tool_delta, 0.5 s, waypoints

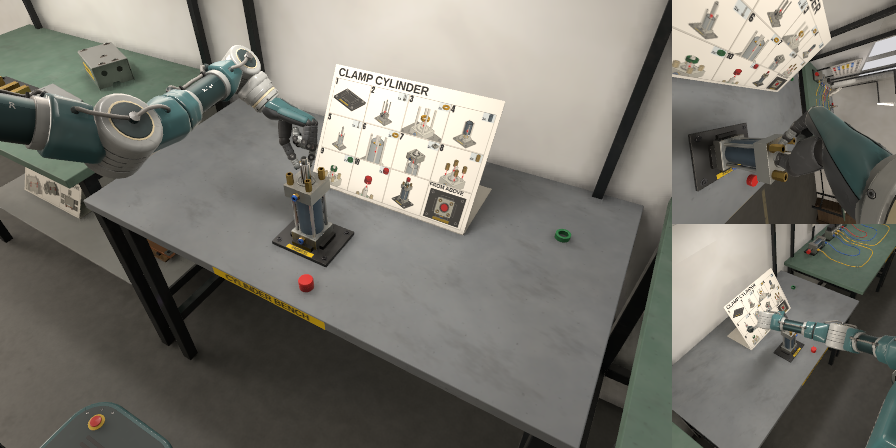R -102 577 827, 6 87 -49, 99 0 12, 2, tips 15 35 124, 16 58 125, 7 45 62, -10 42 56, -22 42 51. Base. Camera 771, -4 67 74, 100 6 0

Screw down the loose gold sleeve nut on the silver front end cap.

R500499499458500426505t500496500i500503500m500500500r500499501l500500500 B500500500
